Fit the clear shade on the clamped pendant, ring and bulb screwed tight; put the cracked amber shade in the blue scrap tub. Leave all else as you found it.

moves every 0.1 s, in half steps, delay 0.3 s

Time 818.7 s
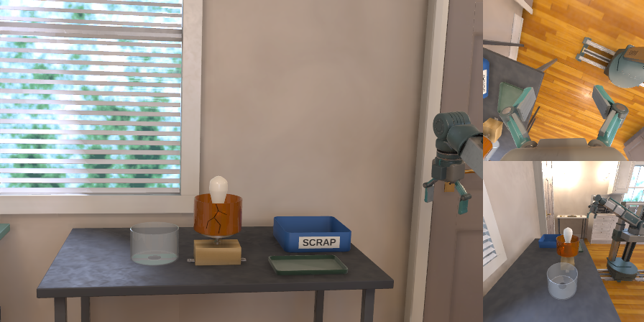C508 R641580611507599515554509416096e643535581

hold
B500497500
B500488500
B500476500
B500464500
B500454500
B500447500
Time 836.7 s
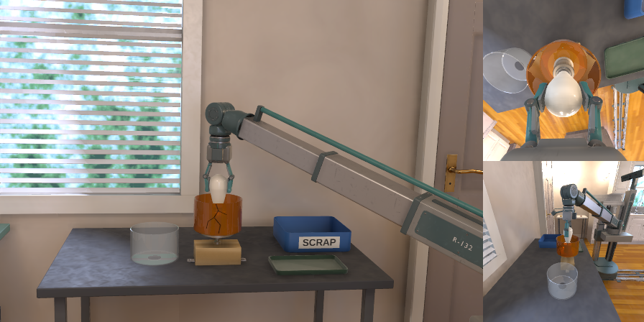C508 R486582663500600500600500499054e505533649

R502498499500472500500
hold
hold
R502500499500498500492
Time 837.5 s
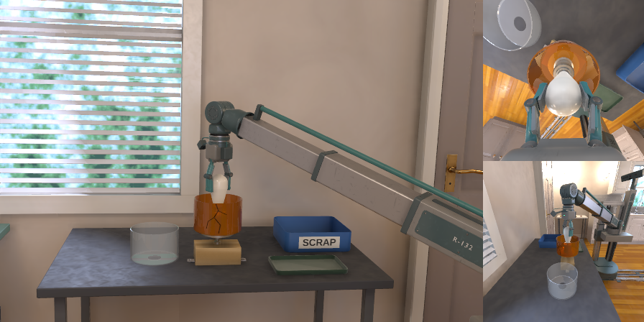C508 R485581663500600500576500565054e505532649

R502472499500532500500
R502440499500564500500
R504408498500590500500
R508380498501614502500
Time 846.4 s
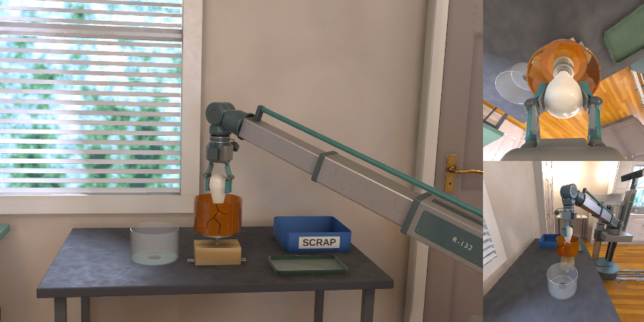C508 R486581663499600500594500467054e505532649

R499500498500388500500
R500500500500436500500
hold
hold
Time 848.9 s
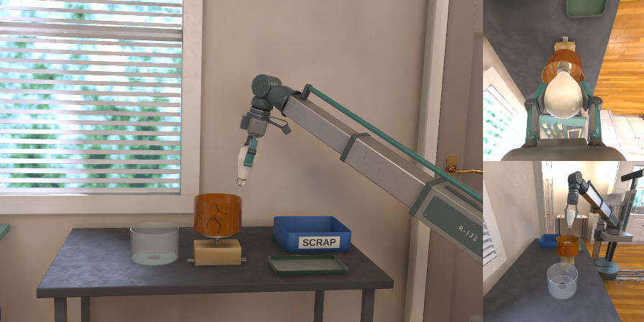C508 R508559661475597507503507400054e537515643

R573562494454630537500
R573564494450628539500
R573564494446624539500
R573566494442622541500
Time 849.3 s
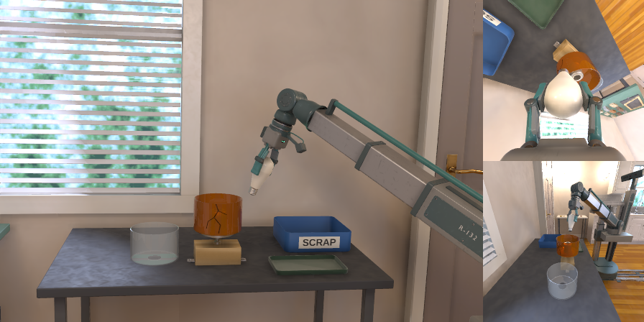C508 R520568660463592510436483425054e555525639

R573566494439620543500
R573570494434618543500
R573576494431614545500
R573580494426612545500
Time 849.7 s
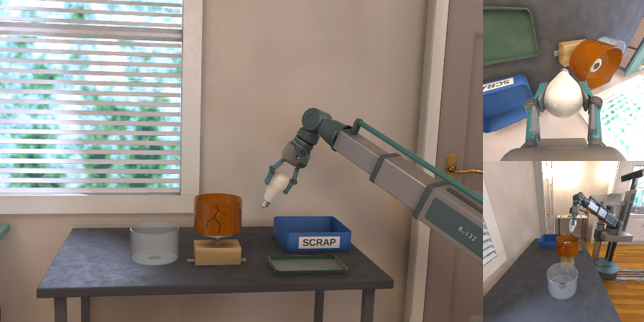C508 R532578659451586514413452491054e573538635

R574584495425610546500
R573586494421606548500
R573588494417602548500
R573588494417596548500
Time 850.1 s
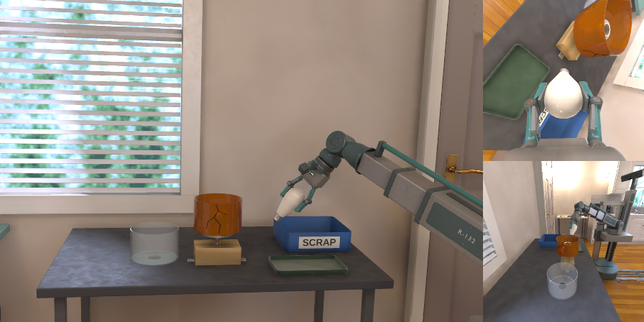C508 R543591658440578517444444561054e590553630

R563588495425584543500
R552586496437566535500
R534572496458544524500
R519554497475524513500
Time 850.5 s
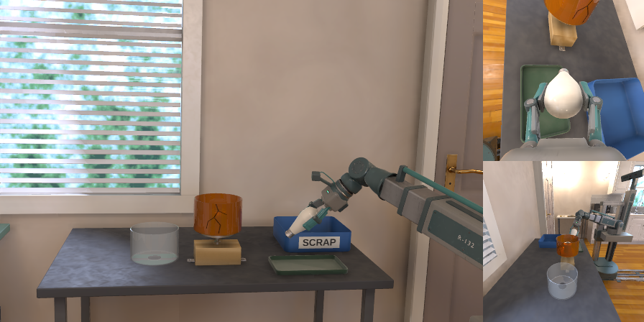C508 R555605657430569520502474596054e606570626

R509532500
R504516500
hold
hold
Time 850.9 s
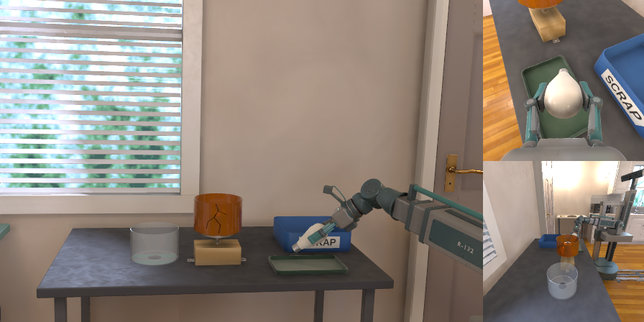C508 R561616657427564522528499596054e615583623

R500500500
hold
R500502500
R500508500
R500518500
R502530499
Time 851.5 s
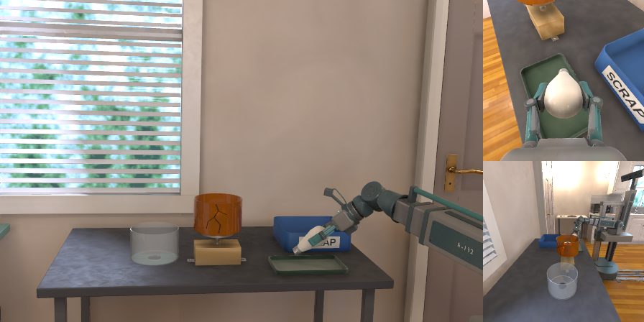C508 R561618657427564522528500596054e615585623

R505538497500502500500
R512542496
R518540495
R521538493
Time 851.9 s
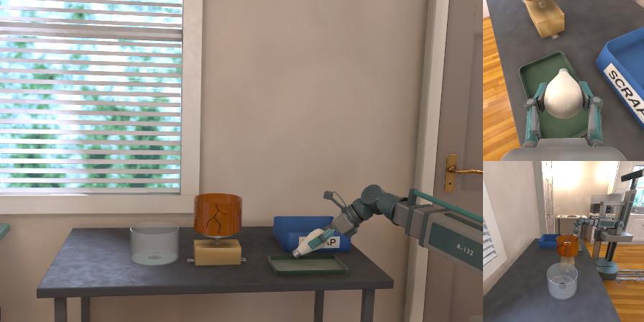C508 R561621657427564522528500596054e615587623

R521538493
R520536494
R518530495
R513524495
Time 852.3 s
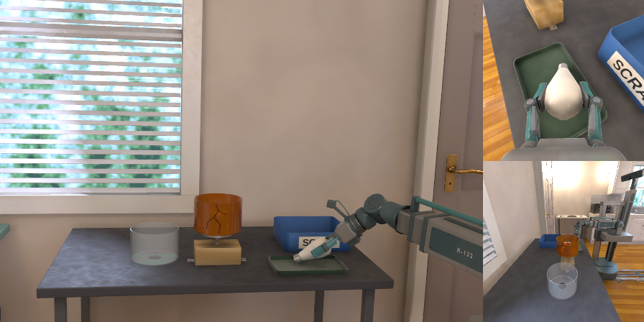C508 R564627656427564523529500596054e617592621

R508516498
hold
hold
hold
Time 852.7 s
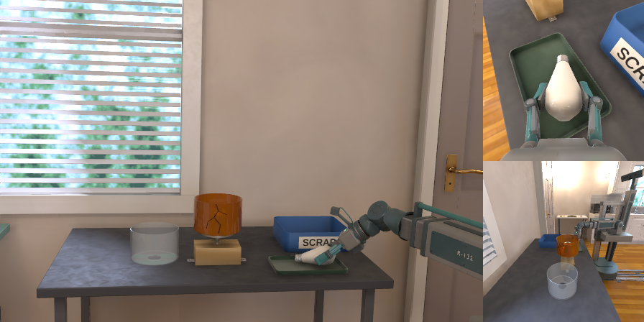C508 R566632655427564523529500596054e620596620

hold
R500500500500500500514
hold
hold
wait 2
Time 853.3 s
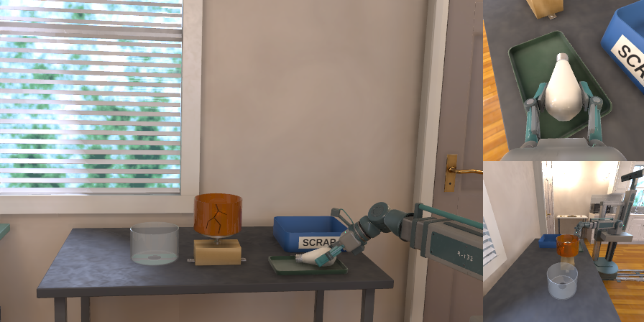C508 R567633655427564522529500596054e620597620

hold
hold
hold
hold
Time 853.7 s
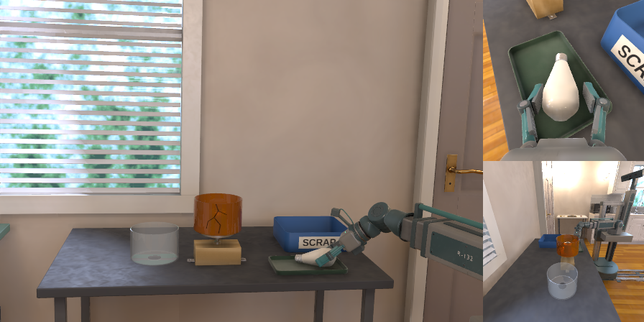C508 R567633655427564523529500596068e620597620

hold
R500486500
R500470500
R496442500499500498500
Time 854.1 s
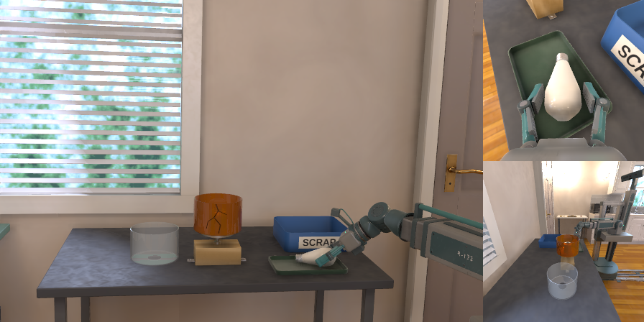C508 R567633655427564523529500596068e620597620

R485418501497500495500
R457408504494500488500
R428408508492502480500
R397418510488502472500
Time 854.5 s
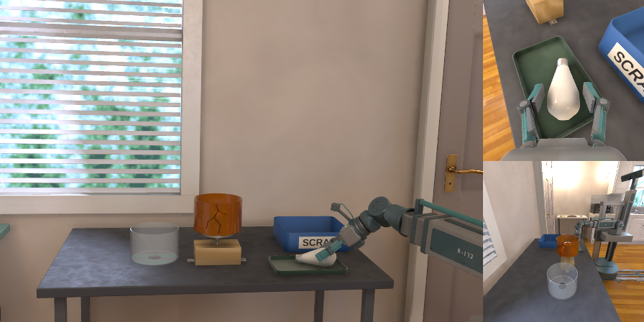C508 R566627655427565522529500596068e620594620

R378422511487504466500
R370422513485504463500
R367416512485504463500
R371408512485504463500
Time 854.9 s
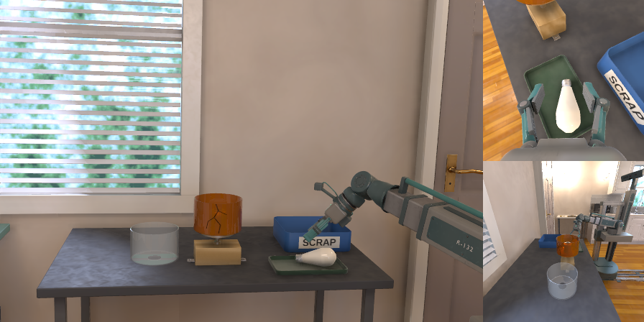C508 R555613656435574519530501596068e608578624

R375402511488506463500
R378398511488506463500
R377400510489504465497
R373412512488504463500
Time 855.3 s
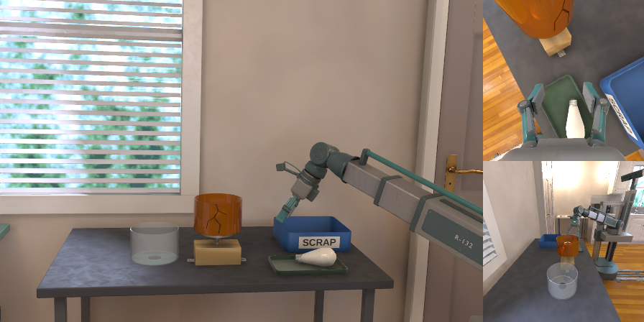C508 R534599658453587514532503595068e580560632

R369430512487504462500
R361456513486506460500
R358482513486506460500
R373512512488506463500
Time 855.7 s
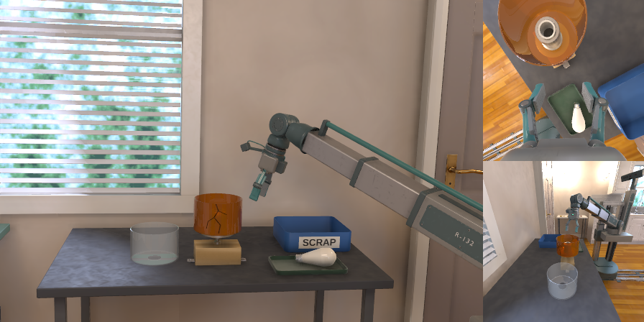C508 R514584660472596509535502594065e551540639

R396538509491504469500
R436566506494502480500
R465584502
R487596500498500496500
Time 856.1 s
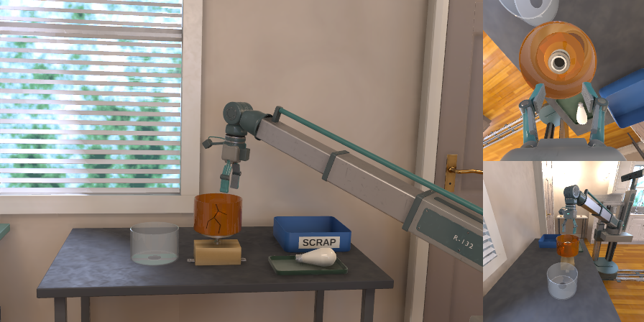C508 R492581662493600502539501592065e518532646

R496594500
R498580501
R500558500
R500534500
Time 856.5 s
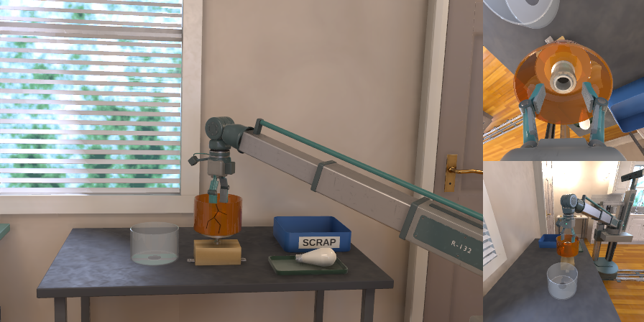C508 R486594663500600500539500592065e505543649

hold
hold
hold
hold
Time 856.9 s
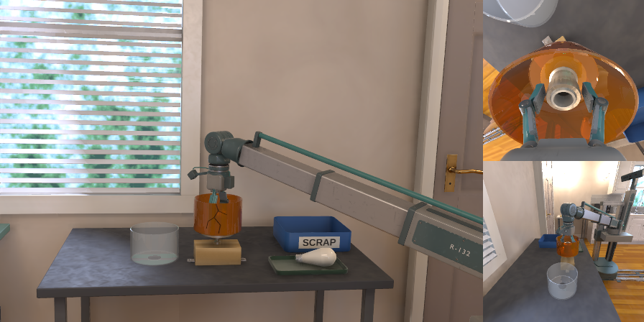C508 R486604663500600500539500592065e505552649

hold
hold
hold
R501500502500500500481
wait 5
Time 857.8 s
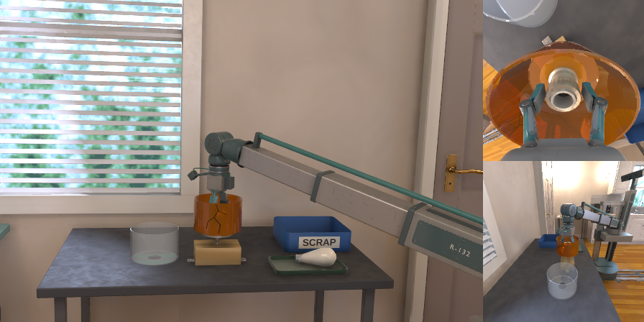C508 R486604663500600500539500592061e505553649

hold
R501500502500500500490
hold
hold
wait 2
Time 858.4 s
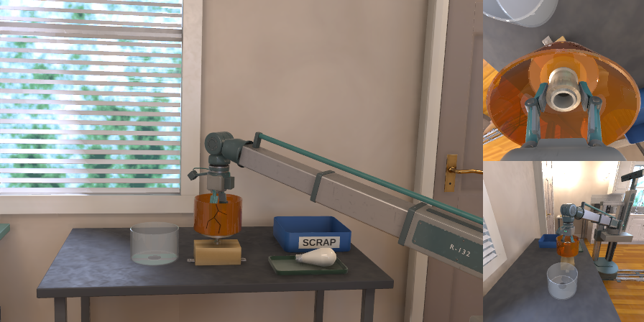C508 R486604663500600500539500592053e505553649

R501498502500450500500
R501496502500400500500
R501494502500362500500
R501492502500346500500
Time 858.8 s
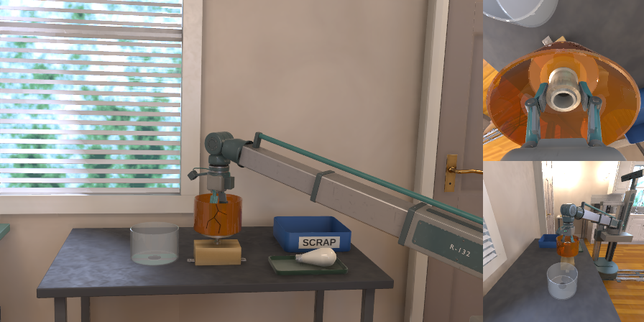C508 R486604663500600500538500592053e505553649

R501492502500340500500
R501492502500338500500
R501492502500338500500
R501492502500338500500
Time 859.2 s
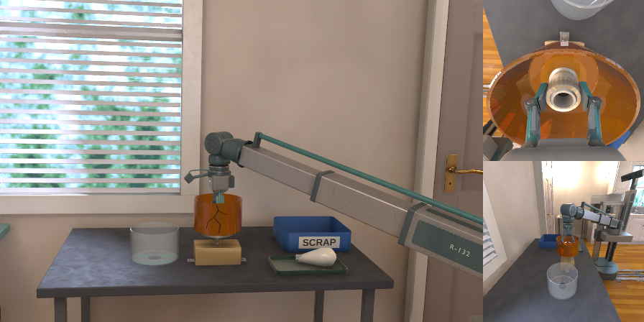C508 R486604663500600500468500595053e505553649

R501492502500336500500
R501492502500336500500
R501492502500336500500
R501492502500336500500
